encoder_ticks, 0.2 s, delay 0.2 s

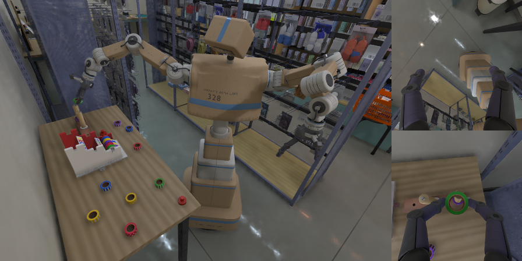R joints 48 127 -90 71 -24 23 -152, 64 -875 174, 32 -47 -82, -83 -56 -1, 38, tips 0 -27 146, 0 27 146. L joints 130 21 -126 76 -81 39 -134, 453 280 235, 0 0 -100, 0 -100 0, 126, tips 0 75 146, 0 -74 147. Torso joints 497. Base. Camera 1060 -108 772, -80 -4 -60, -8 100 5
2592,3493,1029,2860,1769,2311,324,38,0,-27,146,0,27,146,3525,2288,618,2910,1128,2493,528,126,0,75,146,0,-74,147,497,0,0,2048

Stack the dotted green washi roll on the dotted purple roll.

2579,3435,1021,2750,1792,2371,299,24,0,-17,143,0,11,142,3525,2290,619,2912,1127,2492,528,126,0,75,146,0,-74,147,497,0,0,2048
